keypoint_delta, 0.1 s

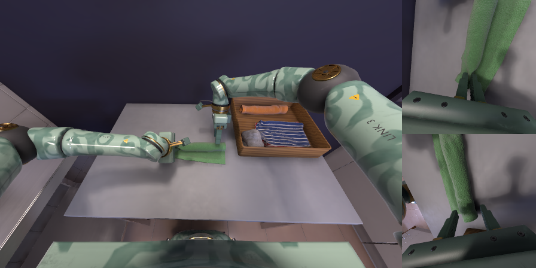R 71 476 351, -3 93 -38, 1 38 93, 51. L -111 505 317, 16 84 52, 0 52 -85, 8. Base. Head 0 52. Camera 1337, 0 79 62, 100 0 0

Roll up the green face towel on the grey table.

R499504503500495494500499492 L500500500500498504500503496 B500500500 E501500
